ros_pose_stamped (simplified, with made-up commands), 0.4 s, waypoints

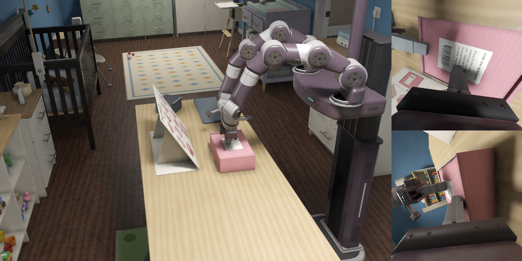R 469 -95 85, 12 91 -41, -5 -40 -91, 0. L 500 5 89, -1 -41 -91, 3 91 -41, 0. Base. Camera 878 1503 961, -14 -87 -47, -98 17 -4
right_pose: {position: {x: 0.4692, y: -0.0949, z: 0.0853}, orientation: {x: -0.837, y: 0.054, z: -0.034, w: 0.544}}
right_gripper: {position: 0.0000}
left_pose: {position: {x: 0.4997, y: 0.0049, z: 0.0888}, orientation: {x: -0.014, y: -0.977, z: 0.212, w: 0.001}}
left_gripper: {position: 0.0000}
base: {forward: 0.0000, left: 0.0000, turn_left: 0.000}

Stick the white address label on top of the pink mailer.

right_pose: {position: {x: 0.4691, y: -0.0952, z: 0.0806}, orientation: {x: -0.840, y: 0.055, z: -0.034, w: 0.539}}
left_pose: {position: {x: 0.4985, y: 0.0507, z: 0.0904}, orientation: {x: -0.016, y: -0.979, z: 0.205, w: 0.004}}
base: {forward: -0.0001, left: 0.0001, turn_left: 0.000}
